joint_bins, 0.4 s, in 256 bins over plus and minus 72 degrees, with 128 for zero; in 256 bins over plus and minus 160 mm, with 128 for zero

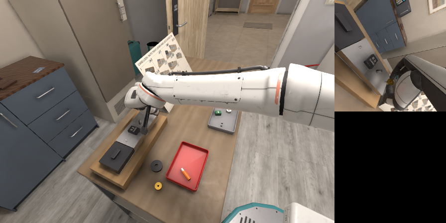R joints 2 27 81 -46 39 -5, 805 -114 103, 5 -51 -86, 99 10 0, 8, tips 25 45 154, 25 87 157, 9 63 90, -15 60 80, -31 59 73. Torso joints 385. Base. Camera 444 241 581, 41 -58 -70, -85 -53 -7

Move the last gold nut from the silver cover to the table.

141 109 154 181 115 90 0 128 128 128 128 128 128 128 129 127 128 129 127 128 128 128 128 128 128 128
